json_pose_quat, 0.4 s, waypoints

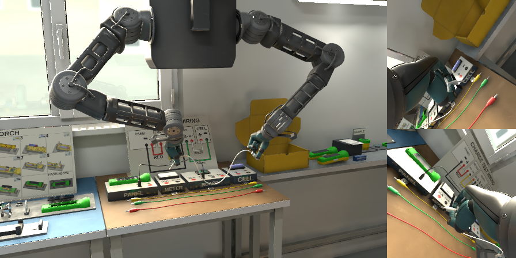R 56 -83 144, -1 28 -96, -100 0 1, 0, tips 18 42 104, 18 65 106, 7 45 63, -10 43 56. L 49 248 142, -18 -34 -92, 97 -19 -12, 1, tips 18 -35 106, 19 -57 108, 6 -46 62, -10 -44 55. Base. Camera 1320 -422 543, -93 30 -19, 31 95 -2
{"right": {"position": [0.056, -0.083, 0.144], "rotation": [0.097, -0.699, 0.700, 0.106], "gripper": 0.000, "thumb": [0.018, 0.042, 0.104], "index": [0.018, 0.065, 0.106], "middle": [0.007, 0.045, 0.063], "ring": [-0.010, 0.043, 0.056]}, "left": {"position": [0.049, 0.248, 0.142], "rotation": [0.073, 0.747, 0.634, -0.184], "gripper": 0.001, "thumb": [0.018, -0.035, 0.106], "index": [0.019, -0.057, 0.108], "middle": [0.006, -0.046, 0.062], "ring": [-0.010, -0.044, 0.055]}, "base": [0.000, 0.000, 0.000]}

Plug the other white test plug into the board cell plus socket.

{"right": {"position": [0.015, -0.006, 0.147], "rotation": [0.188, -0.684, 0.677, 0.198], "thumb": [0.019, 0.049, 0.101], "index": [0.019, 0.059, 0.104]}, "left": {"position": [0.008, 0.243, 0.138], "rotation": [0.156, 0.733, 0.591, -0.300], "gripper": 0.000, "thumb": [0.019, -0.044, 0.101], "index": [0.020, -0.049, 0.103], "middle": [0.007, -0.046, 0.062]}}
